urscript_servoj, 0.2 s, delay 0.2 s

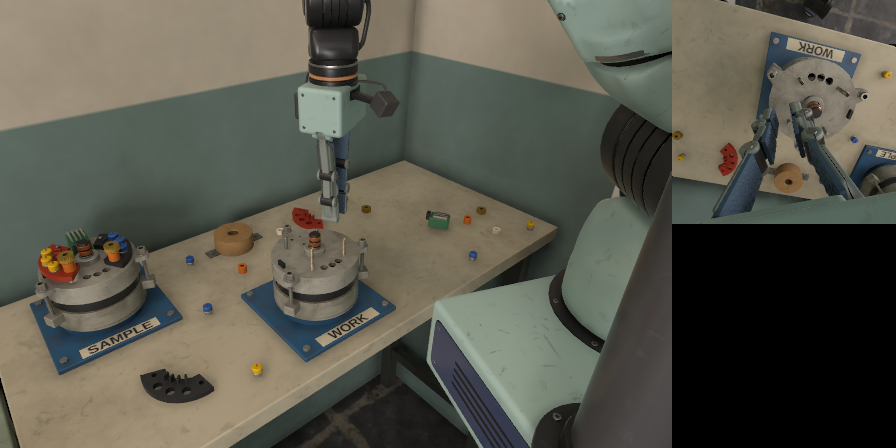R joints -72 35 -58 119 40 49 119, 405 166 164, -1 0 -100, -77 64 0, 19. Torso joints 377. Base. Camera -203 349 513, 82 -25 -52, -29 -96 0
servoj([-1.2481, 0.6069, -1.0200, 2.0821, 0.6989, 0.8517, 2.0783])
rq_move(221)
set_torso([0.377])
set_base([0.000, 0.000, 0.0000])

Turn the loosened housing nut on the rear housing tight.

servoj([-1.1091, 0.6416, -0.8059, 1.9107, 0.6062, 0.8549, 1.6121])
set_base([0.000, 0.000, -0.0001])
